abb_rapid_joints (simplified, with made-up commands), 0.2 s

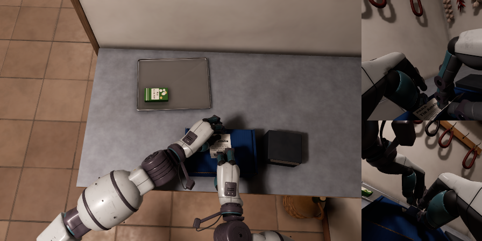R joints 91 43 -57 120 -6 -73 71, 852 -125 127, 72 -1 -70, 70 -5 72, 0, tips 22 51 152, 31 65 154, 6 68 154. L joints 109 29 -72 89 49 -24 47, 934 -115 129, 31 -61 -73, -73 34 -60, 6, tips 22 -45 153, 30 -71 154, 6 -72 154. Torso joints 270. Base. Camera 633 12 1044, 35 0 -94, 3 -100 1
T_ROB_R: MoveAbsJ [90.9,42.9,-57.5,120.2,-5.7,-72.5,70.9], v10, fine, tool0;
T_ROB_R: g_MoveTo 0.0;
T_ROB_R: Set_thumb [21.8,51.1,152.0];
T_ROB_R: Set_index [30.7,65.4,154.1];
T_ROB_R: Set_middle [5.8,68.3,153.7];
T_ROB_L: MoveAbsJ [109.4,29.5,-72.2,88.6,48.5,-23.6,46.9], v10, fine, tool0;
T_ROB_L: g_MoveTo 6.1;
T_ROB_L: Set_thumb [21.6,-44.9,152.9];
T_ROB_L: Set_index [29.8,-71.2,154.5];
T_ROB_L: Set_middle [5.8,-71.6,154.3];
Set_torso [270.2];
Set_base [0.0,0.0,0.0];

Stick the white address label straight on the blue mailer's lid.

T_ROB_R: MoveAbsJ [90.3,42.9,-57.6,120.3,-6.2,-72.4,71.0], v40, fine, tool0;
T_ROB_R: Set_thumb [23.4,64.3,147.1];
T_ROB_R: Set_index [29.5,53.0,148.7];
T_ROB_R: Set_middle [6.4,63.2,151.6];
T_ROB_L: MoveAbsJ [110.7,28.7,-75.0,87.0,52.6,-21.4,43.3], v100, fine, tool0;
T_ROB_L: g_MoveTo 6.5;
T_ROB_L: Set_thumb [21.7,-44.6,153.0];
T_ROB_L: Set_index [29.8,-71.5,154.6];
T_ROB_L: Set_middle [5.8,-71.3,153.8];
Set_base [-0.1,0.1,0.0];
